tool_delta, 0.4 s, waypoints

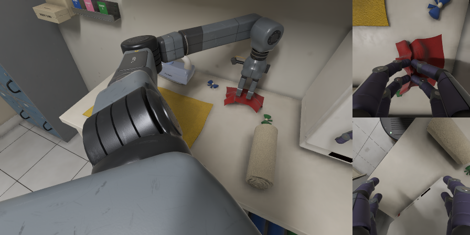R 495 404 201, 0 100 0, -32 0 95, 151, tips 22 -87 176, 22 87 176, -22 87 176, -22 -87 176. L 305 537 615, 0 100 0, 45 0 89, 0, tips 22 8 176, 22 -10 177, -22 -10 177, -22 8 177. Head 71 49. Camera 602, 0 75 66, 100 0 0

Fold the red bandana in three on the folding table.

R500500500 L500502494500499500500t500476486i500536479m500535479r500465479
